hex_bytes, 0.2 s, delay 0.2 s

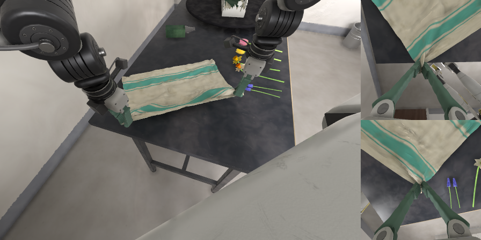R 215 426 402, -4 100 3, 41 -2 91, 2. L -176 427 274, 4 99 10, 88 1 -48, 2. Camera 504, 0 84 54, 100 0 0

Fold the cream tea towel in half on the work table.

7E97EE5C97CC848803FFF8408495D180A8AD812FFF
